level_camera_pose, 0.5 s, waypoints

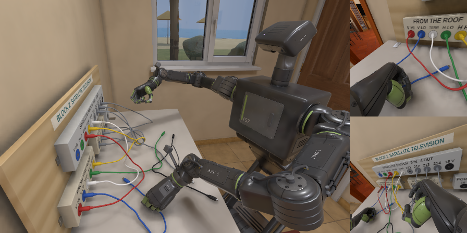R -149 335 788, 14 58 -80, -98 1 -17, 10, tips 17 29 106, 18 65 108, 6 44 74, -10 40 66, -21 39 59. L -78 575 449, -38 87 33, 66 0 75, 0, tips 18 -41 106, 20 -51 107, 6 -43 72, -9 -40 65, -22 -39 58. Base. Camera 574, 1 45 89, 100 -3 0
R463584447514558420402501483010t500500500i500500500m500500500r500500500l500500500 L481644362462587533566500575000t500500500i500500500m500500500r500500500l500500500 B500500500

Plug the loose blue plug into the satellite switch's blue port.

L496645354463587533566500575000t501495497i500504498m500500494r499500495l501499496
